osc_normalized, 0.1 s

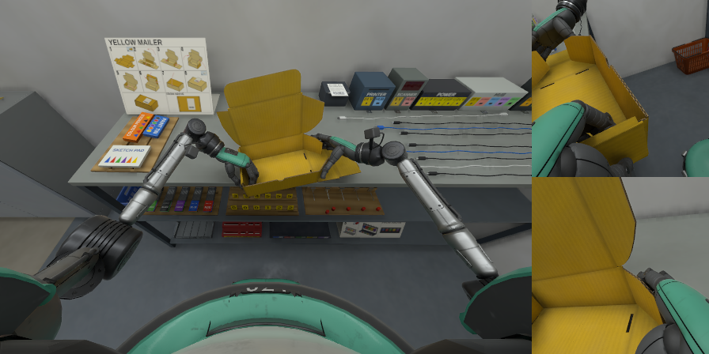R 502 -158 922, -9 77 -63, 99 13 2, 96, tips 14 -32 110, 20 129 108, 4 125 113, -13 122 112, -28 117 92. L 426 72 873, -38 -14 -91, -7 99 -12, 9, tips 17 -44 122, 22 -68 125, 5 -68 124, -12 -69 120, -28 -68 109. Base. Head 0 50. Camera 99 -1 1360, 60 0 -80, 0 -100 0

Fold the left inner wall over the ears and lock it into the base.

[0.000, 0.000, 0.000, 0.000, 0.000, 0.000, -1.00, 0.000, 0.000, 0.000, 0.004, -0.009, 0.004, 0.000, -0.008, 0.003, 0.000, 0.000, 0.000, 0.000, 0.000, 0.000, 0.000, 0.000, 0.000, 0.000, 0.000, 0.000, 1.00, 0.000, 0.000, 0.000, 0.000, 0.000, 0.000, 0.000, 0.000, 0.000, 0.000, 0.000, 0.000, 0.000, 0.000, 0.000, 0.000, 0.000, 0.000, 0.000, 0.000]
